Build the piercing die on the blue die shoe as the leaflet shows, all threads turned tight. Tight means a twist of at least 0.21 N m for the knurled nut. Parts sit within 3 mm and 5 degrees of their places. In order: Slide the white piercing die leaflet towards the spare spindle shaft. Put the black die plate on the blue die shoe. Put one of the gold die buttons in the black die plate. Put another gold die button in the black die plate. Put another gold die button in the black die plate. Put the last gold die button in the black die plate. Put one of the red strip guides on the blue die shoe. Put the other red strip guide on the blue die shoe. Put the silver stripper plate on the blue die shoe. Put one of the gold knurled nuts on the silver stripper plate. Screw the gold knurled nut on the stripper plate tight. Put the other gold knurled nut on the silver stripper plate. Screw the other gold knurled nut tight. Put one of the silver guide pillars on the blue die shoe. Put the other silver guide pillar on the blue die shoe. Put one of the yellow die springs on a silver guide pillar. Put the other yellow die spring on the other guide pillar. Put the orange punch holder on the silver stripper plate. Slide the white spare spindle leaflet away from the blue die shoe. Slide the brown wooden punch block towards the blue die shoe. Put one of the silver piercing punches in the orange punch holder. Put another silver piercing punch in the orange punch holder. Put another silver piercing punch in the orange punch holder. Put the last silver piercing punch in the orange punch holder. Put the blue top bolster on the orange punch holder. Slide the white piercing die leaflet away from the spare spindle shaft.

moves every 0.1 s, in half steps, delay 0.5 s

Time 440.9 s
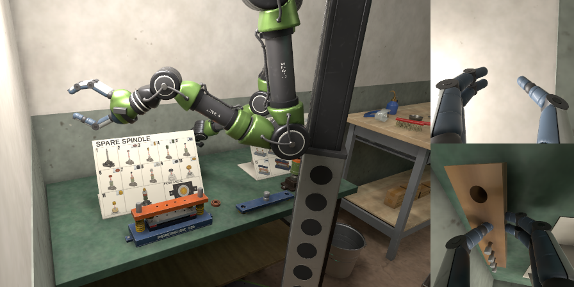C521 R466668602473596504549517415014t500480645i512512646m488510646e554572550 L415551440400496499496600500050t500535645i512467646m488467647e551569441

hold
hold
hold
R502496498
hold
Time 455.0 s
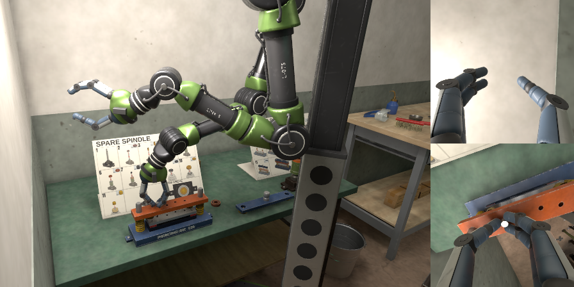C521 R455647478503600501597497525003t500490645i512511646m488510646e537568531 L415552440400496499496600500050t500535645i512467646m488467647e551569441

Rt500492500m500503500
Rt500494501i500501500
hold
Rt500498501
Rt500499501
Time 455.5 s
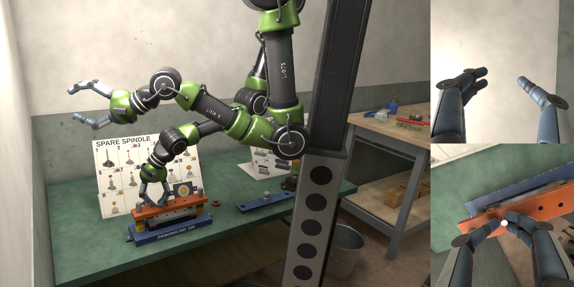C521 R455647478504600501597496525012t500486645i512515646m488515646e537568531 L415552440400496499496600500050t500535645i512467646m488467647e551569441

Rt500500501
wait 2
Rt500501500
R504496501
R504476501
R501450504500502500500t500499500i500502500m500502500
R486420521498510500500
R471404547498518502500t500499500i500502500
R458402572498528502500
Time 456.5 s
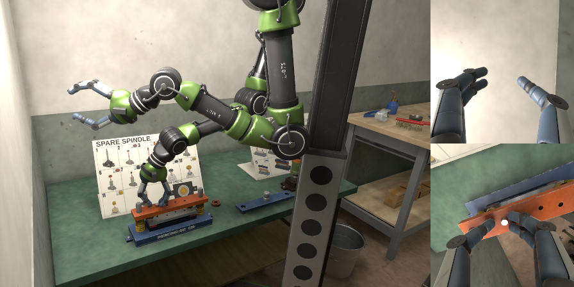C521 R455647478503600500597497525021t500479646i512518646m488518646e537568531 L415552440400496499496600500050t500535645i512467646m488467647e551569441

R452410592500534502500
R453420606500538502500
R455424614500542502500
R460428619500542502500
R464432620498544502500
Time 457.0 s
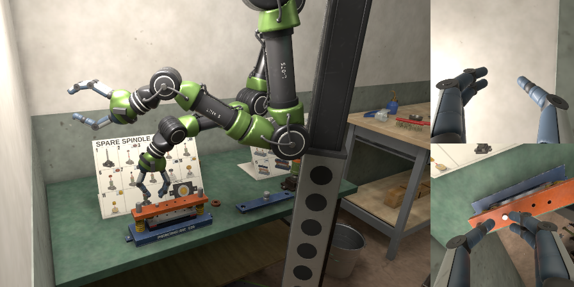C521 R453637481503600500598497521024t500479646i512519646m488520646e539569533 L415552439400496499496600500050t500535645i512467646m488467647e551569441

R471434623498544502500
R476438626498546502500
R480440629501546504500
R483442630501546504500
R485446632501546504500
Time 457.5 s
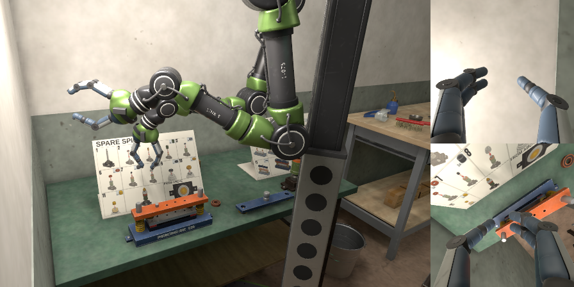C521 R443620502501600498600499494024t500479646i512520647m488520646e539569538 L415552440400496499496600500050t500535645i512467646m488467647e551569441

R487452634499546504500
R484466636498544502500
R480486635500544502500
R474520628502542500500
R474554618502542498500
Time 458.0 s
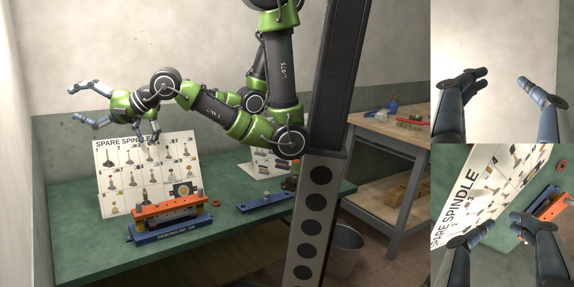C521 R438607528498600497593500462024t500479646i512520647m488520646e537569542 L415552440400496499496600500050t500535645i512467646m488467647e551569441

R480582607501544496500
R490598598501544496500
R503604593503544495500
R515608589503544495500
R524610585503544497500
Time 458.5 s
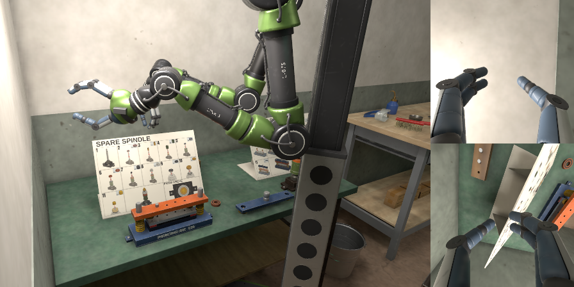C521 R434602556496600497576501435024t500479646i512520647m488520646e533568547 L415551440400496499496600500050t500535645i512467646m488467647e551569441

R531612579503542497500
R536616572504538499500
R538614562504534499500
R531602542504524499500
R523582524502514500500
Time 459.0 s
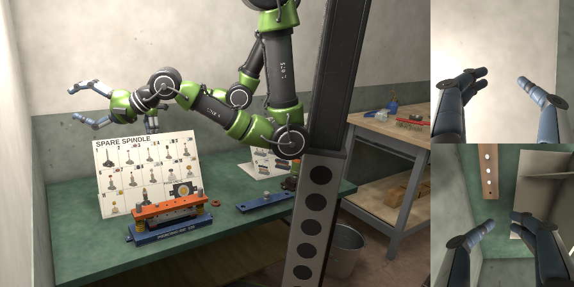C521 R432621577499600498552499414024t500479646i512520647m488520646e528566551 L415552440400496499496600500050t500535645i512467646m488467647e551569441

R512552510
hold
hold
hold
hold
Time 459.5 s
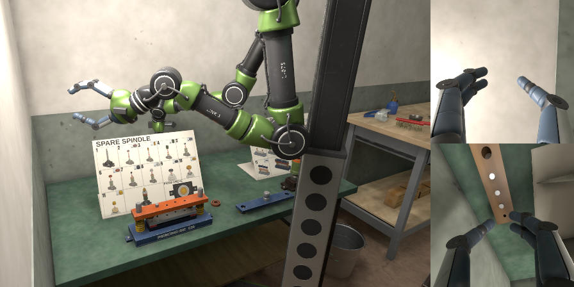C521 R439645591500600500527500404024t500479646i512520647m488520646e524565555 L415552440400496499496600500050t500535645i512467646m488467647e551569441

hold
hold
R502516498
R499530496
R499542496
R500540498
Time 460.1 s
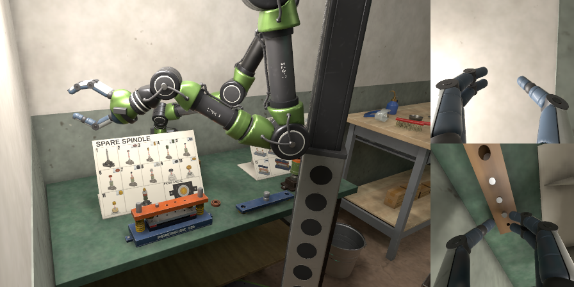C521 R440651593500600500525500403024t500479646i512520647m488520646e522564556 L415551440400496499496600500050t500535645i512467646m488467647e552569441

R502534500
R502526500
hold
R502506500
hold
hold
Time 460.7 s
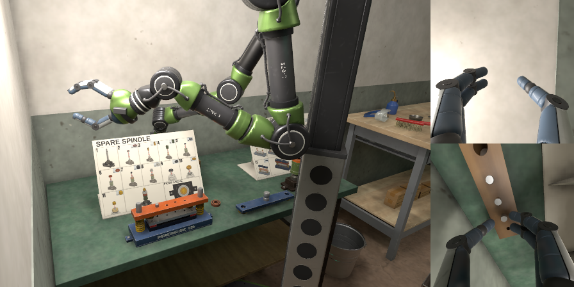C521 R440657592500600500525500403024t500479646i512520647m488520646e519562557 L415552440400496499496600500050t500535645i512467646m488467647e551569441

hold
Rt500506500i500495500m500496500
hold
Rt500506500i500495500m500496500
Rt500506500i500495500m500495500
Ri500495500
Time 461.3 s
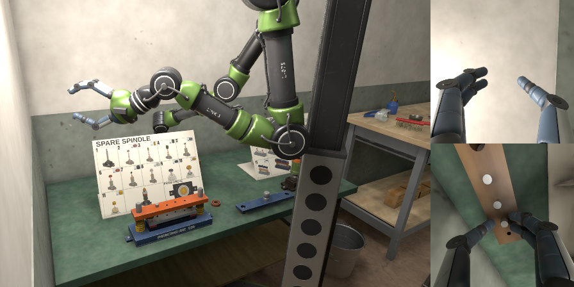C521 R440661592500600500525500403024t500479646i512520647m488520646e516561557 L415551440400496499496600500050t500535645i512467646m488467647e552569441

Ri500496500m500495500
Rt500503499i500499500m500499500
Rt500503498i500498499m500498499
Rt500504498
Rt500503499
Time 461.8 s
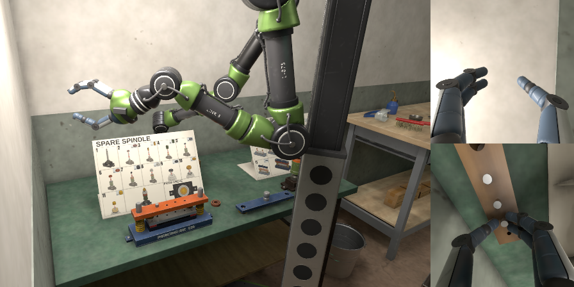C521 R439661592500600500525500403010t500487646i512513647m488514646e516561557 L415552440400496499496600500050t500535645i512467646m488467647e552569441

Rt500502500
hold
hold
R502482500
R502460500
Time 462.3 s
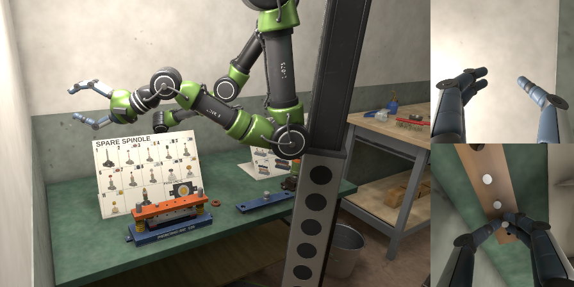C521 R440661592500600500525500403004t500490645i512511646m488512646e516561557 L415552440400496499496600500050t500535645i512467646m488467647e552569441

R500424498
R497396495502500500500
R486376483504496499500
R478370466508492498500
R473370450510488498500
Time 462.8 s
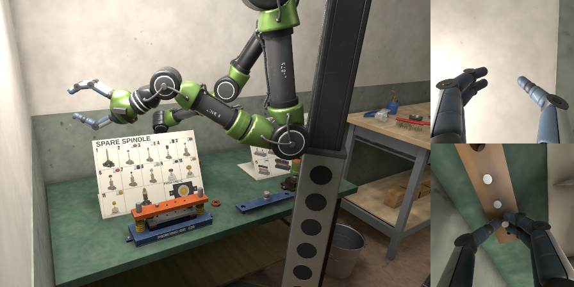C521 R439660592500600500525500403004t500490645i512511646m488512646e516561557 L415552440400496499496600500050t500535645i512467646m488467647e552569441

R475372440509486496500
R482374432509486496500
R487376427507486496500
R496380421508488498500
R505382417506488499500
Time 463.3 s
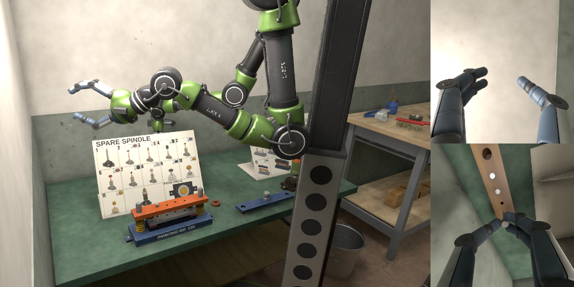C521 R437638589500600503527503404004t500490645i512511646m488512646e524565554 L415551440400495499495600500050t500535645i512467646m488467647e552569441

R514388411506488499500
R523392407503488497500
R535402403503490497500
R544416399502492498500
R552454391
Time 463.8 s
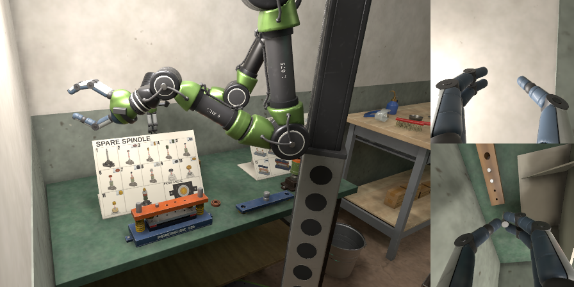C521 R433612575501599510537509407004t500490645i512511646m488512646e525565549 L415552440400496499496600500050t500535645i512467646m488467647e552569441

R554494386498496500500
R545534382496494501500
R534556382496492501500
R526566380494488499500
R525566378492486500500
